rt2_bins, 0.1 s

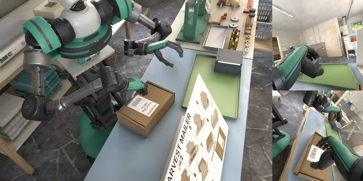R 453 -67 115, 0 0 -100, -10 100 0, 66, tips 15 7 125, 21 86 125, 5 89 126, -12 87 122, -27 88 109. L 469 189 163, 78 23 -58, -33 -63 -70, 45, tips 15 -17 125, 21 -77 125, 4 -77 125, -12 -77 121, -27 -80 109. Base. Camera 938 -422 784, -54 42 -73, 68 72 -9

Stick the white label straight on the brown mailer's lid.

0 133 112 135 128 128 128 67 128 128 128 128 128 128 128 128 128 128 128 128 128 129 128 128 128 128 128 128 128 138 128 128 128 128 128 128 128 128 128 128 128 128 128 128 128 128 128 128
